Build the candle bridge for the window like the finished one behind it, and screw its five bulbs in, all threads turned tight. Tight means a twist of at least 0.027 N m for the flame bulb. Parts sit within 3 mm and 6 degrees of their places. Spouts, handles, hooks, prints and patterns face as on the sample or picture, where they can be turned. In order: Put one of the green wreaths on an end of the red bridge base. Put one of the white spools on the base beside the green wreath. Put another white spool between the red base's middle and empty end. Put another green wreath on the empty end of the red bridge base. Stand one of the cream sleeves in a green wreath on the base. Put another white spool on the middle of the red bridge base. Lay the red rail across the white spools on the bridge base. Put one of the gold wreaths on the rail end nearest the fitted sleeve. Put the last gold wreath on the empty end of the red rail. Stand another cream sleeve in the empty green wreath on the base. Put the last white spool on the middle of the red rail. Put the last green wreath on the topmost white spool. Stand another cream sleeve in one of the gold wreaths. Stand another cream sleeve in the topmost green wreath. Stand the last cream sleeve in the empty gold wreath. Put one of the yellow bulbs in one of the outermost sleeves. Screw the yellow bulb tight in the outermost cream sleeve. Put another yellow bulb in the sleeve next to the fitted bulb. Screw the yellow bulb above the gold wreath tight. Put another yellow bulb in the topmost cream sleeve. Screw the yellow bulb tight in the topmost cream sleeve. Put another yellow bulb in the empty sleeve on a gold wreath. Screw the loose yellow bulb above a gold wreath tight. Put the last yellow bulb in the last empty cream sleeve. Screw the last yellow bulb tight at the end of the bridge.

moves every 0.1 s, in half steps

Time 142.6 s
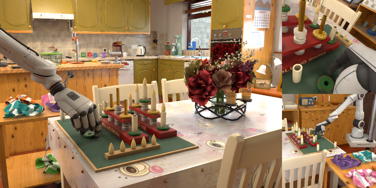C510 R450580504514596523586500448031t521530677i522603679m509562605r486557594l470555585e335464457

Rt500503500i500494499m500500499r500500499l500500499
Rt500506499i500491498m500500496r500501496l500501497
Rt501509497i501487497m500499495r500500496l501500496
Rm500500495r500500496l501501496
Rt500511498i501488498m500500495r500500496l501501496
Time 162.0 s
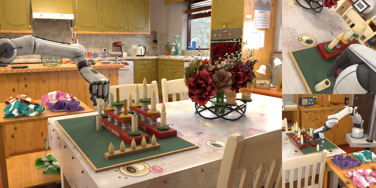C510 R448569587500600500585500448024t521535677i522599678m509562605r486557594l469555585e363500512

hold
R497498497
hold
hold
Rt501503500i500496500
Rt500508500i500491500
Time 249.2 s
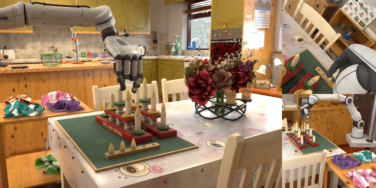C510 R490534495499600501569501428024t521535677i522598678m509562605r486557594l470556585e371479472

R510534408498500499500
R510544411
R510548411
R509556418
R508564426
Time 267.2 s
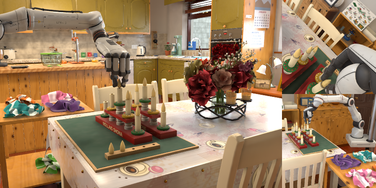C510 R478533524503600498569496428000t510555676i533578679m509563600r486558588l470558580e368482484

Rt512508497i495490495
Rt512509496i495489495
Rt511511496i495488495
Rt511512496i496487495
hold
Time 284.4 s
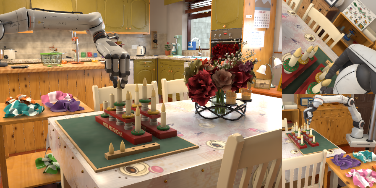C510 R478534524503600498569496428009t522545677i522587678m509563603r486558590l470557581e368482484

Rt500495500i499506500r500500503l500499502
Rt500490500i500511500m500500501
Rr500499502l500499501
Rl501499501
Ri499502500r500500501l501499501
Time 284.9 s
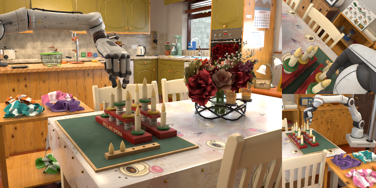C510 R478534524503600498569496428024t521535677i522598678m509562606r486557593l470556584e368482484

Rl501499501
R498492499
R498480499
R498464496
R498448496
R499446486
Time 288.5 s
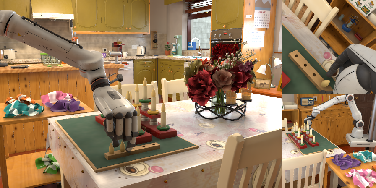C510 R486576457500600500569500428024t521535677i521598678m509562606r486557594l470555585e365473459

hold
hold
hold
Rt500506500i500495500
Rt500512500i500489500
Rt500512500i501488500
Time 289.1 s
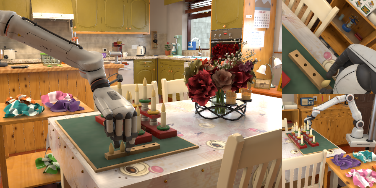C510 R486576457500600500569499428016t521540677i522594678m509562605r486557594l470555585e365473459

Rt500511500i501488500
Rt500503499i500496499m500500499
Rt500501500i500498500m500499500
Rt500503499i500496499
Rt500508498i501492498m500500496r500500497l500501497
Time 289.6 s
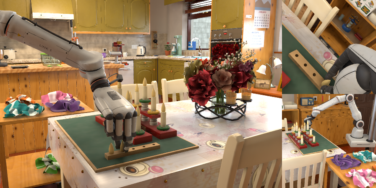C510 R486576457500600500569499428003t521548677i522584678m509561605r486557594l470555584e365473459

Rt501513496i502488496m500499495r500500496l501500496
Rm500500495r500500496l501501496
R497492500i502489497m500500495r500500496l501501496
R497480500m500500495r500500496
R498466506m500500496r500500496l500501497
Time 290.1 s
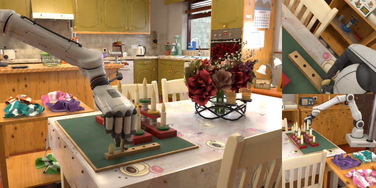C510 R486573457501600500569499427001t521550676i523583678m509562597r486557587l470557578e365473458

R495454515m500500496r500501496l500501497
R491444532m500500496r499501496l500501497
R488432551
R485426564m500501496r499501497l500501497
R483428569
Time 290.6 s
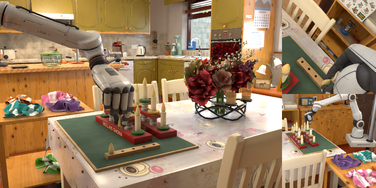C510 R483556470501600500569499427001t521550676i523583678m509563591r486558582l469559574e360471461

R482430574
R481432575i501488496m500501498r500502498l500501499
R479434577
R481438578
R481440581
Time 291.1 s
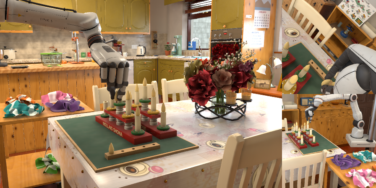C510 R478538491501600500569499427002t521550676i522583678m509564589r486560580l469560572e358471466

R480442583
R477444586
R479448587
R479456587
R478462591
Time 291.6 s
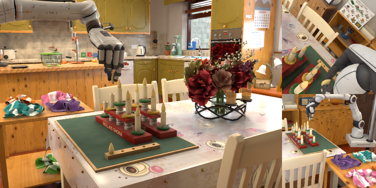C510 R473524515501600500569499427002t521550676i522583678m509564589r486560580l469560572e362475476

R476474593
R477492588
R481514578
R485538564
R489554543
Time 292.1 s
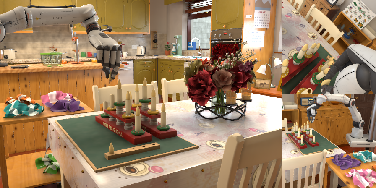C510 R468526536501600500569499427002t521550676i522583678m509564589r486560580l469560572e366483488

R492558522
R495550509
R497532500
R498516499
hold
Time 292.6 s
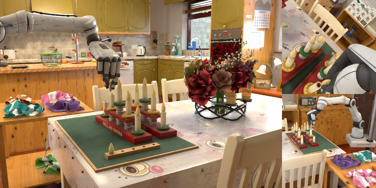C510 R467538539500600500569500428002t521550676i522583678m509564589r486560580l469560572e366483489

hold
hold
R500500503498500499500
R502504507497500495500
R502508507
R500506503498500496500
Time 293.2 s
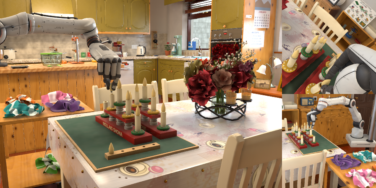C510 R468539541503600498569497428002t521550676i522583678m509564589r486560580l469560572e366484490

R500506497
R498506496
R500504494
R498504496
R498504496
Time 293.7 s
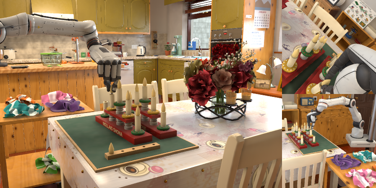C510 R468541540503600498569496428002t521550676i522583678m509564589r486560580l469560572e366484490

R498502499
R498500499
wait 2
Rt501506498i501494498m500500502r500499501l500500501
Rt500496500i500504500m500500503r500499503l500499502
Rt498495500i502505500m500499504r500499504l501499503
Rt493497500i506503500m500499504l501499503
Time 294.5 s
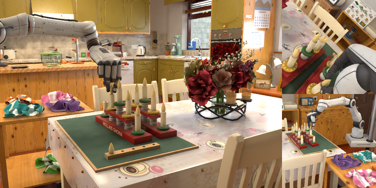C510 R469542540503600498569496428008t520546676i524586678m509563593r486559583l469559575e366484490

Rt488502500i511498500r500500503l501500503
Rt486507500i512494500m500500503
Rt491508500i508492500r500500502l500500502
Rt500509500i502491499m500500502
Rt508511499i496489497r500499502
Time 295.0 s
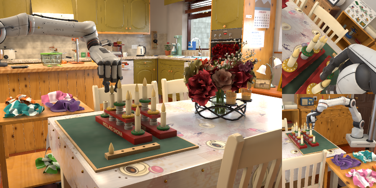C510 R469542540503600498569496428000t506554676i537578678m509563596r486559586l469558578e366484490

Rt511513498i494487496m500500501
Rt511507499i495491497m500500501l501500501
R497498497i496492497
Rt512507498i496492496m500500501
Rt511508497i495491496r500500501
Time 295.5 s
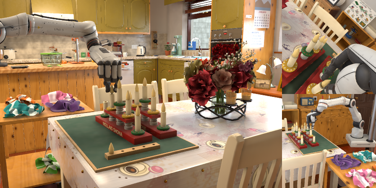C510 R469542540504600498569496428000t512554677i532579678m509563598r486558588l469558579e366484490

Rt512509496i495490495
Rt511511496i495489495
Rt511512496i496488496
Ri497487496
Rt509514496m500500501
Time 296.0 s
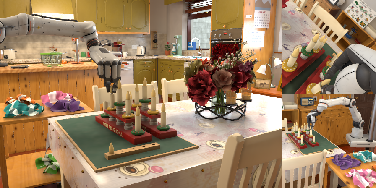C510 R468542540503600498569496428001t520550677i523582679m509563598r486558588l469558579e366484490

Rt503499500i498501500
Rt502496499i499504499
Rt500495499i499504499
Rt496497499i503503499l500499501
Rt489501500i509500500
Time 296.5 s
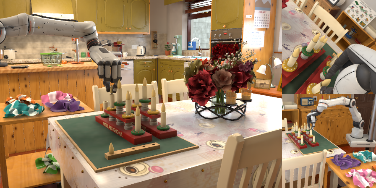C510 R468542540503600498569496428008t521545676i523586678m509563599r486558588l469558579e366484490

Rt485506500i513495500
Rt487508500i512493500
Rt495509500i505492500
Rt504510499i498490498
Rt510512499i494487497
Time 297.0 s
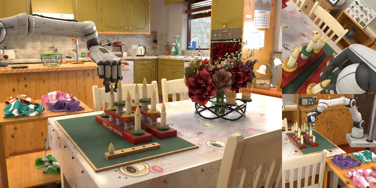C510 R469542540503600498569496428000t508557676i536577678m509563599r486558588l469557580e366484490

Rt512507499i495490497
Ri496491497
Rt511507498i496491496
Rt511507498i495491496
Rt512509497i495490496
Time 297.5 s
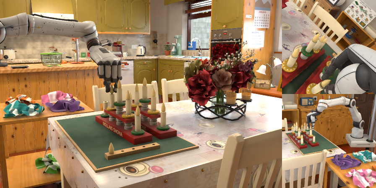C510 R469542540504600498569496428000t512554676i532579679m509563599r486558588l469557580e366484490

Rt512510496i495489495
Rt512511496i495488495
Rt511512496
Rt509513496
Rt504499500i499500500
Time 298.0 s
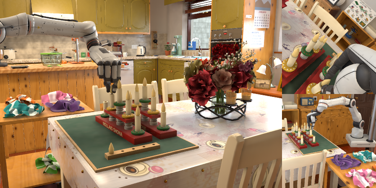C510 R468542540503600498569496427001t520550677i523582678m509563599r486558588l469557580e366484490

Rt503497500i499503500
Rt503495500i499505500
R498500499t499497499i501503499
Rt492499500i507501500
Rt486504500i512497500
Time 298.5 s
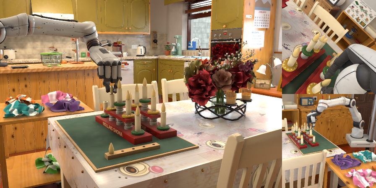C510 R468542540503600498569496428008t520546676i525586678m509563599r486558588l469557580e366484490

Rt485507500i512493500
Rt491508499i507492499
Rt501510499i501491498
Rt509512498i496488497
Rt511512498i494487496
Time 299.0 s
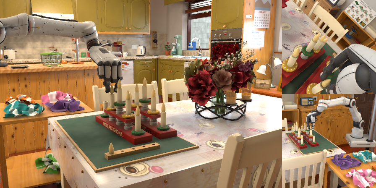C510 R469542540503600498569496428000t509557676i536577677m509563599r486558588l469557580e366484490

Rt511506500i495491498
Rt511506499i495492497
Rt511507498i495491496
Rt511508497i495490495
Rt511510496i495489495
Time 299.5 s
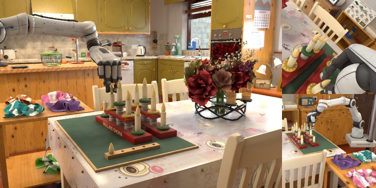C510 R469542540504600498569496428000t513553677i531580679m509563599r486558588l469557580e366484490

Rt511511496i495489495
Rt511512496i496488495
Rt510513496
hold
Rt503498500i499501500
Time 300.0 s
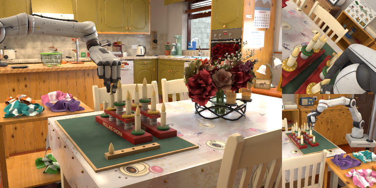C510 R468542540503600498569496428001t522550677i523583678m509563599r486558588l469557580e366483490

Rt501495500i499504500
Rt500495500i499504500
Rt495497500i504502500
Rt488502500i510499500
Rt485506500i514495500
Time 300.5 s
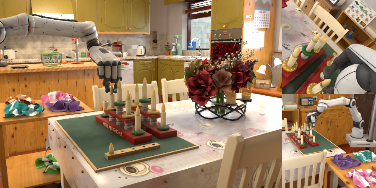C510 R468542540503600498569496428006t514547677i530586678m509563599r486558588l469557580e366484490

Rt489508500i511493500
Rt497509499i504491499
Rt506511498i497489497
Rt510513498i494487496
Rt511507499i495491497
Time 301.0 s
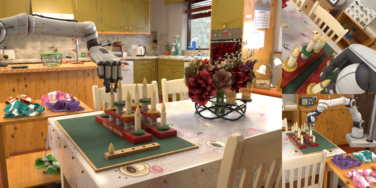C510 R469542540504600498569496428000t509557676i535577678m509563599r486558588l469557580e366484490

Ri495491497
Rt511506498
Rt511507498i495491496
Rt512509497i495490496
Rt512510496i495489495
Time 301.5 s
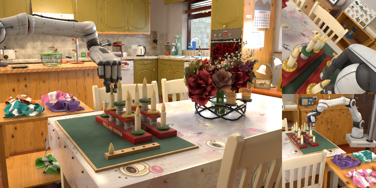C510 R469542540504600498569496428000t514552677i530581679m509563599r486558588l469557580e366484490

Rt511512496i495488495
Rt510513495
hold
Rt503499500i498501500
Rt503496500i499504500
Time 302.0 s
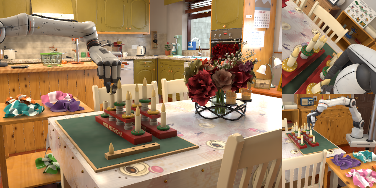C510 R468542540503600498569496428003t521549677i522584679m509563599r486558588l469557580e366483490

Rt502495500i499505500
Rt497497499i502503499
Rt490500500i508500500
Rt486505500i513496500
Rt487508500i513493500
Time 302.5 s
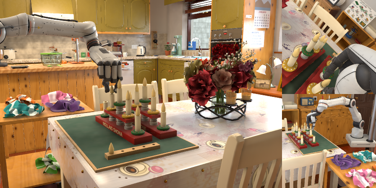C510 R468542540503600498569496428006t513547676i530586678m509563599r486558588l469557580e366484490

Rt493508499i506492499
Rt502510499i499490498
Rt509512499i494488497
Rt510512498i494487496
Rt511506499i496491497
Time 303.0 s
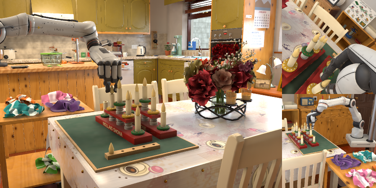C510 R469542540504600498569496428000t509557676i534578678m509563599r486558588l469557580e366484490

R497500497i496491497
Rt512507498i496491496
Rt512508497i495490495
Rt512509496i495489495
Rt512510496i495488495
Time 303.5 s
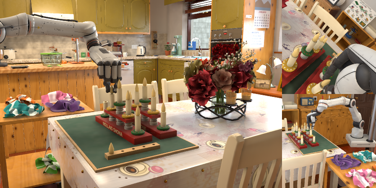C510 R468542540504600498569496427000t515552676i528581678m509563599r486558588l469557580e366483490

Rt511512496i495488495
Rt510513496
Ri500487496
Rt502497500i500502500
Rt501495500i499505500
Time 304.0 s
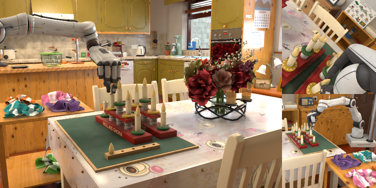C510 R468542540503600498569496428003t522549676i522584678m509563599r486558588l469557580e365483490

Rt499495500i500504500
Rt494498500i506502500
Rt487503500i511498500
Rt485507500i513494500
Rt490508500i509492500
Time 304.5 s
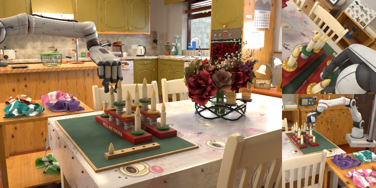C510 R468542540503600498569496428002t507550677i535583678m509563599r486558588l469557580e366484490

Rt499509499i502491499
Rt507511498i496489497
R498498499t511512498i494487496
Rt511506499i495491497
hold
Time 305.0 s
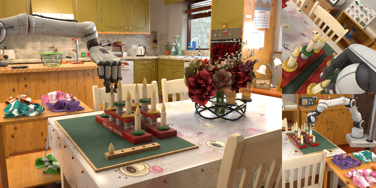C510 R469542540504600498569496428000t510556676i533578679m509563599r486558588l469557580e366484490

Rt511507498i496491496
Rt511508498i495490496
Rt512509497i495490495
Rt512510496i495489495
Rt512511496i496487495
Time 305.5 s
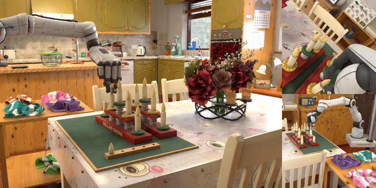C510 R468542540503600498569496428000t516552676i526582678m509563599r486558588l469557580e366484490

hold
Rt509513496
Rt503498500i499501500
Rt502495500i499504500
Rt501495500
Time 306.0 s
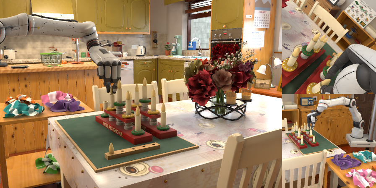C510 R468542540503600498569496428005t522547676i522585679m509563599r486558588l469557580e366484490

Rt496497499i503502499
R498498496t489501500i509499500
Rt485505500i513495500
Rt487508500i512493500
R498498499t495509500i505492499
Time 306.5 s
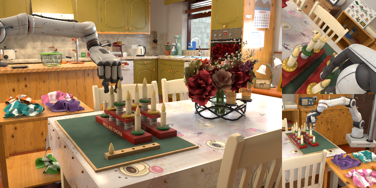C510 R468542540503600498569496428000t506551676i537581678m509563599r486558588l469557580e366483490

Rt505511499i498490498
Rt510512498i494487496
Rt512507499i495490497
Ri496491497
Rt511506499i495491497
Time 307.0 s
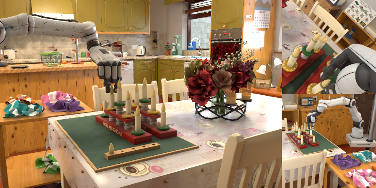C510 R469542540504600498569496428000t510556676i534578678m509563599r486558588l469557580e366484490

Rt511507498i495491496
Rt511508497i494490495
Rt512510496i495489495
Rt511511496i495488495
Rt511513495i497487495
